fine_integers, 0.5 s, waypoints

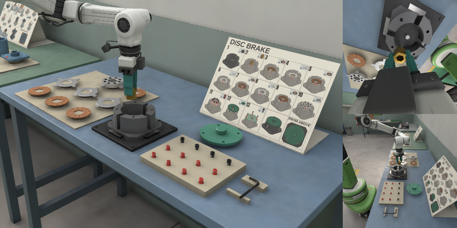R 665 -117 129, 0 0 -100, -86 -52 0, 32. Base. Camera -156 -1061 641, 66 61 -43, 69 -73 3
66477,-11696,12938,-27369,15413,51,3163,0,0,0

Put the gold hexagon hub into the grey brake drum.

64882,-15206,11428,-27273,15648,-58,28,1,-1,-2
